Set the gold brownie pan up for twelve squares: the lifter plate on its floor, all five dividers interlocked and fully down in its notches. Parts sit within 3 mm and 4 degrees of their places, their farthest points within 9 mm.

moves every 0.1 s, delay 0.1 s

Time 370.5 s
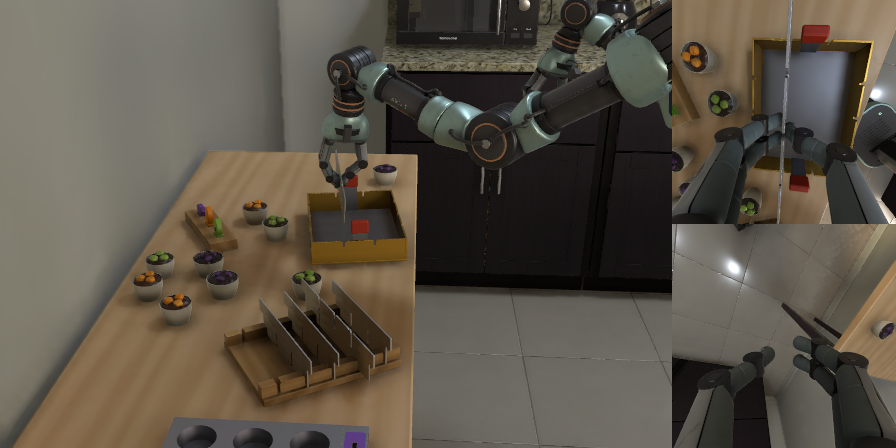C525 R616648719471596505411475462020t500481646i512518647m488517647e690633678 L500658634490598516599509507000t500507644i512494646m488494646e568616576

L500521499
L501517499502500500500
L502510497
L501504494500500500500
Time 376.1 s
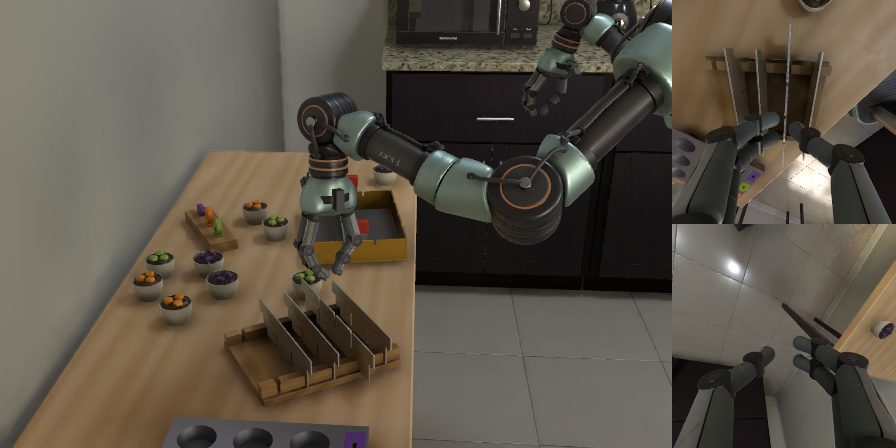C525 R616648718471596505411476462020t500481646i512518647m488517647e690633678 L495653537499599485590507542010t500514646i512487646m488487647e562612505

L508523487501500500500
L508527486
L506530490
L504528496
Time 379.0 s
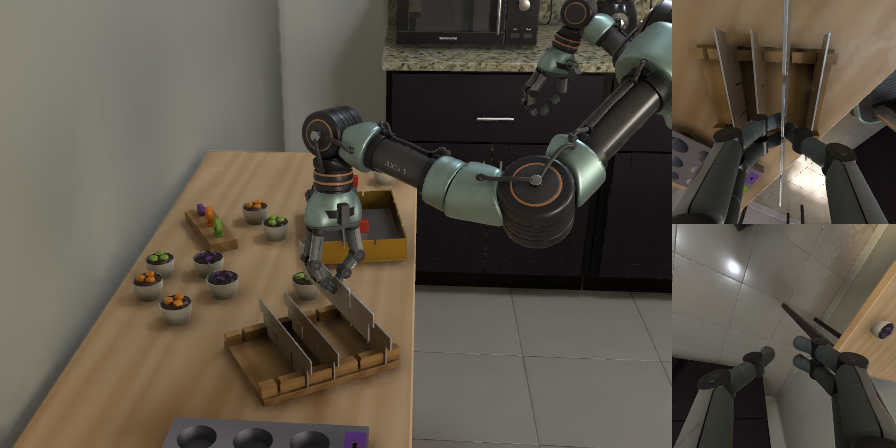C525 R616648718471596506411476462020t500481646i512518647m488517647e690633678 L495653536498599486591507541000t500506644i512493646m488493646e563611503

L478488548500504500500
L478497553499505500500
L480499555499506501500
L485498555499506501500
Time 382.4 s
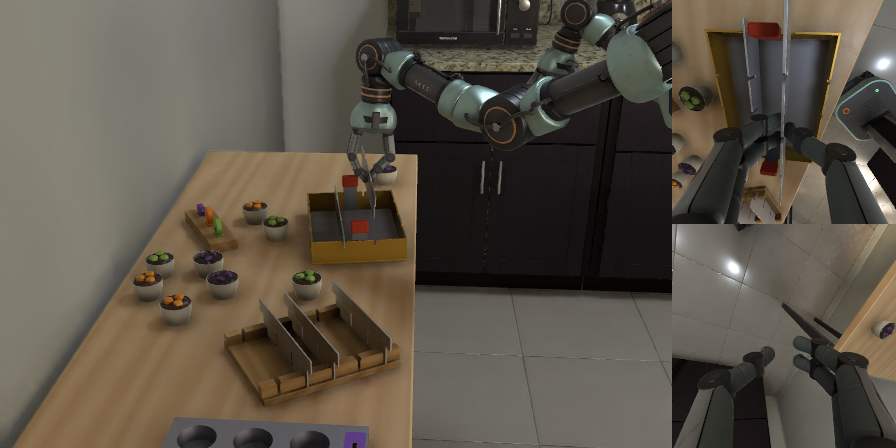C525 R616648719471596505411475462020t500481646i512518647m488517647e690633678 L514658639491599492599510505000t500506644i512493646m488494646e577615587

L501520491
L501517496
L501510497
L501504495
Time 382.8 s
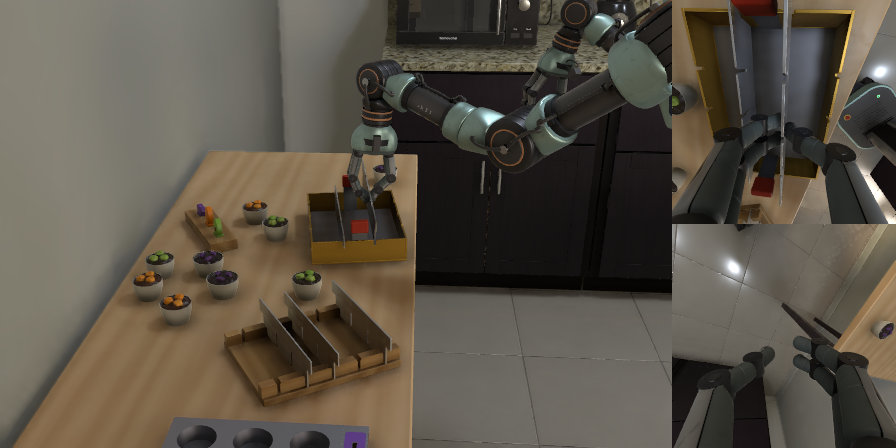C525 R616648719471596505411476462020t500481646i512518647m488517647e690633678 L514666636491600496599509505000t500506645i512493646m488494646e578619584

L500503495498500500500
L501505498496500500500
L501508502495500500500
L500511502494500500500
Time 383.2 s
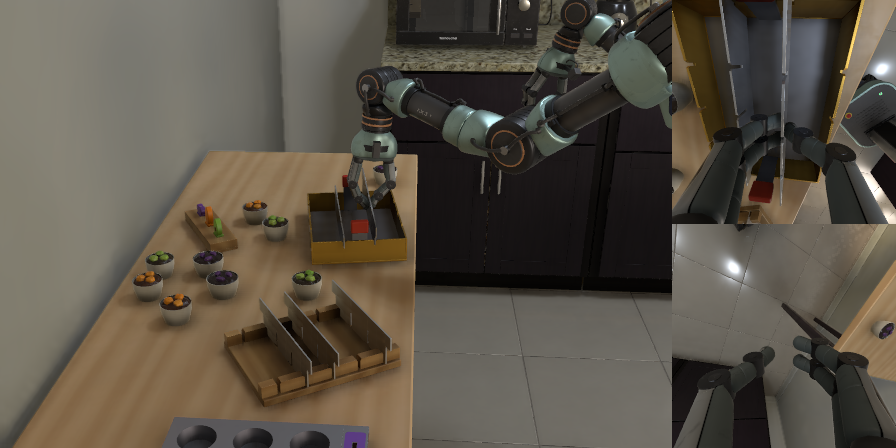C525 R616648719471596505411475462020t500481646i512518647m488517647e690633678 L514668635491599492599509505000t500506645i512493646m488494646e577617585

L500510501
L501508500
L502509499500500500500
L501508499
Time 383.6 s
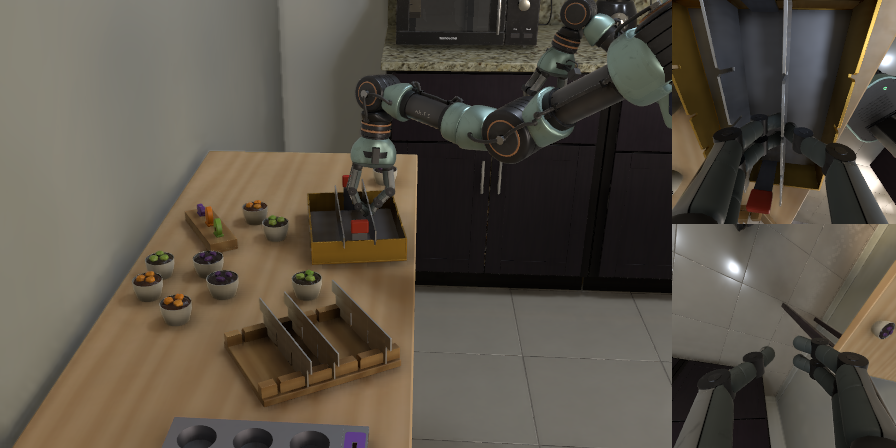C525 R616648719471596505411475462020t500481646i512518647m488517647e690633678 L514673636491599487599510505000t500506645i512493646m488494646e577615587

L501505499
hold
hold
L501499498t500479488i500518491m500519490
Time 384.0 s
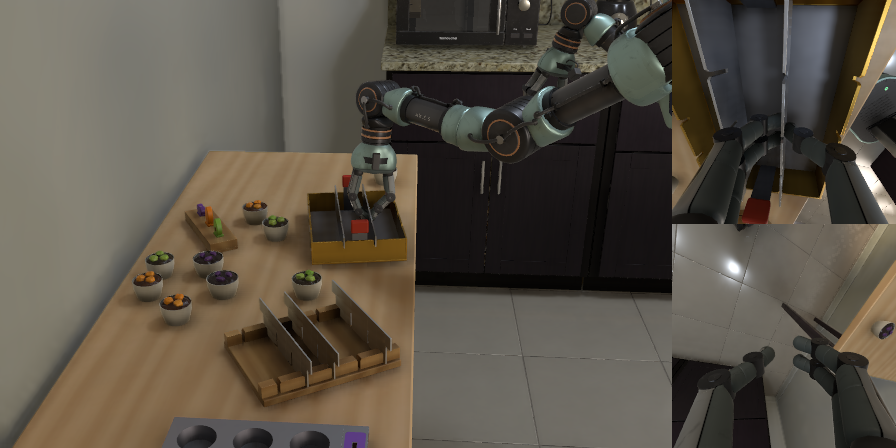C525 R616648719471596505411475462020t500481646i512518647m488517647e690633678 L514675636491599487599510505000t500506644i512493646m488494646e576615587

Lt500493496i500506497m500507497
L500498498t500501500i500499500m500499500
L501496499t500502500i500498500m500498500
L501486499t500502500i500497500m500497500
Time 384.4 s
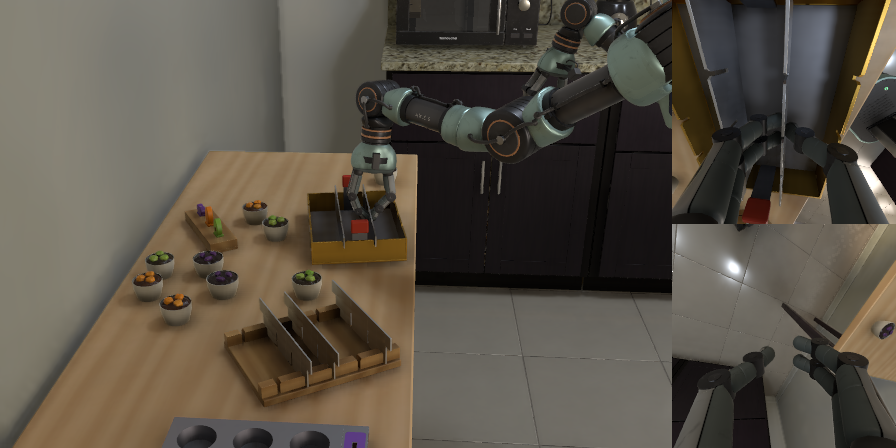C525 R616648719471596505411475462020t500481646i512518647m488517647e690633678 L514675636491599487599509505000t500508645i512492646m488492646e576615587

L501474498t500503500i500497500m500497500
L499458496i500497500m500497500
L496451492t500503500
L485460477499498500500m500498500
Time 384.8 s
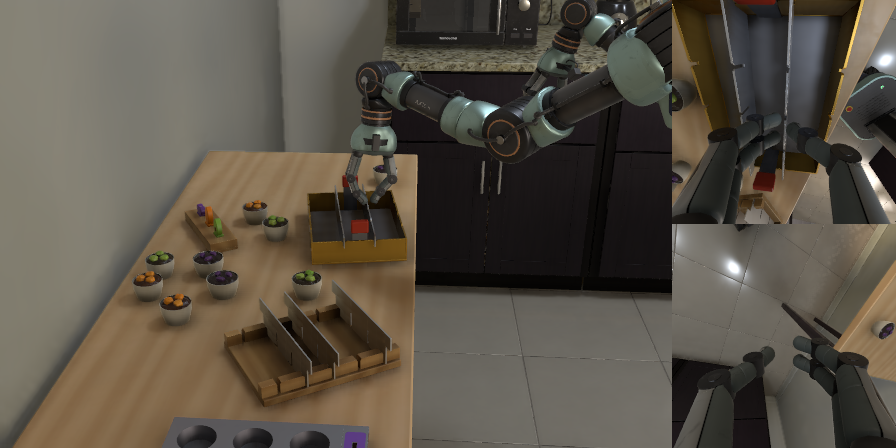C525 R616648719471596505411475462020t500481646i512518647m488517647e690633678 L513660635491599488599510505006t500512645i512488646m488488646e576614587

L475476462498495499500t500502500i500499500
L469490451498494498500
L468496449499494499500m500499500
L470498448498494499500
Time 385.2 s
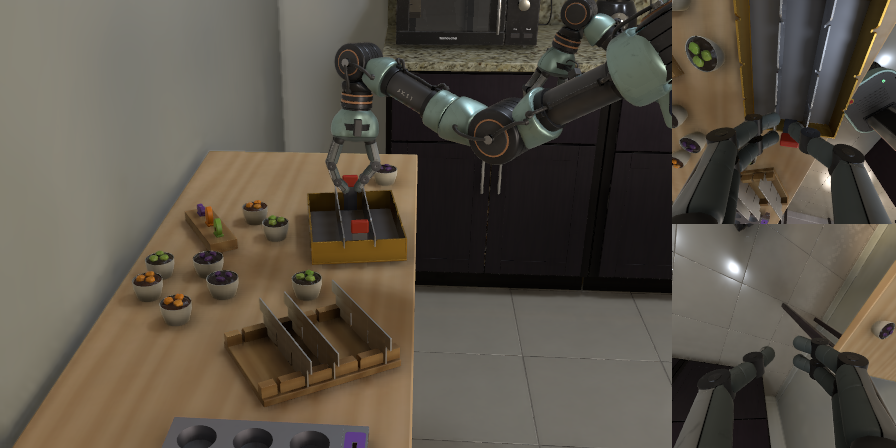C525 R616648719471596505411475462020t500481646i512518647m488517647e690633678 L503653620493599485599509511009t500514645i512487646m488487646e569614581

L473497448498494499500
L475497447498494499500
L476498446498494500500i500499500
L478498445498495500500
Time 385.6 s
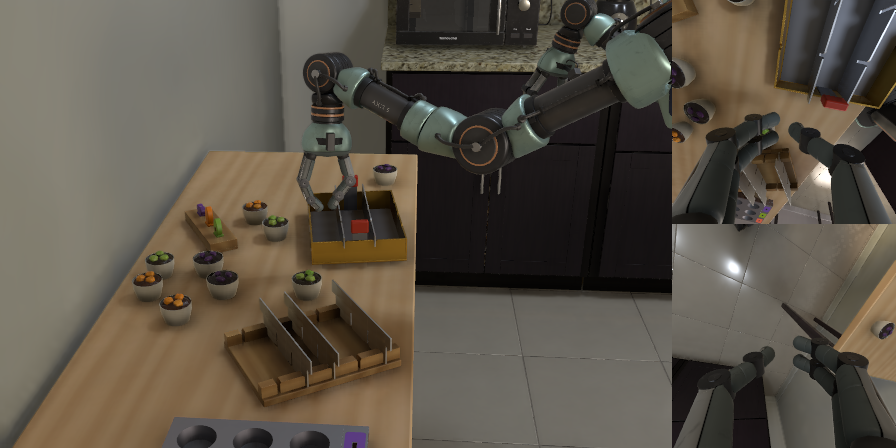C525 R616648719471596505411475462020t500481646i512518647m488517647e690633678 L491653598496598482598508519010t500514645i512487646m488487646e561613568

L479497444498495499500t500501500
L481497443498494499500
L483497443499494500500
L486497443499494500500
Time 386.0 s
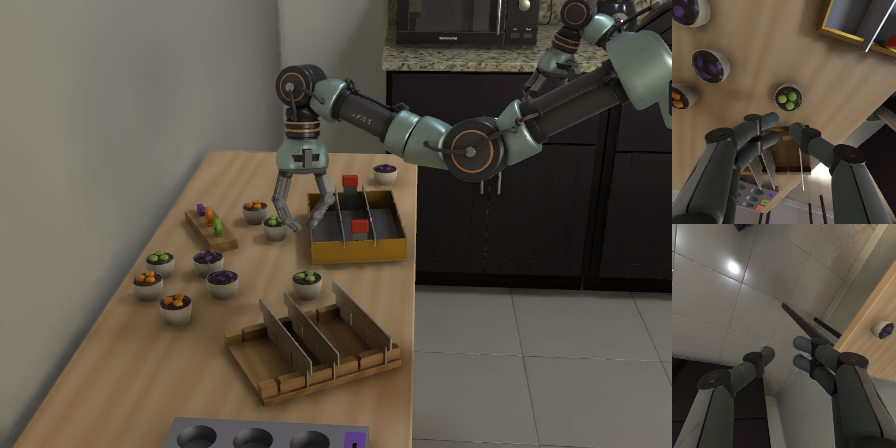C525 R616648719471596505411475462020t500481646i512518647m488517647e690633678 L481652572499598479596507528011t500515645i512487646m488487646e553611551

L488497442498494499500
L490497442498494499500
L492497442498494499500
L493497443498495500500
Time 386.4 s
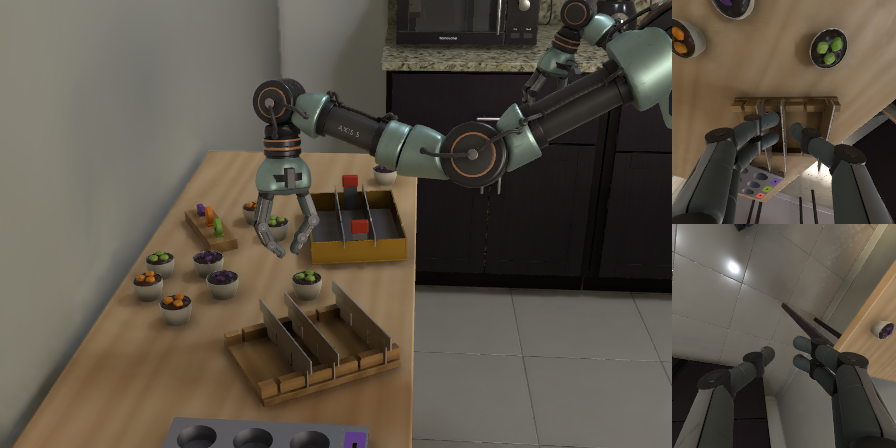C525 R616648719471596505411476462020t500481646i512518647m488517647e690633678 L477651551502597477593507535011t500515645i512487646m488487646e551609541

L495498445498495500500
L497501459499496500500
L499504473499497500500
L500504488
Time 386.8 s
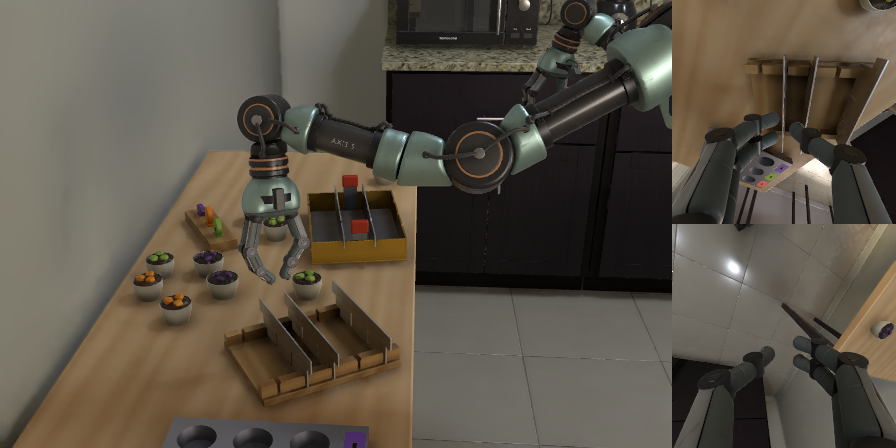C525 R616648718471596505411476462020t500481646i512518647m488517647e690633678 L474652530504597476591507541011t500515645i512486646m488487646e550605529

hold
hold
hold
hold
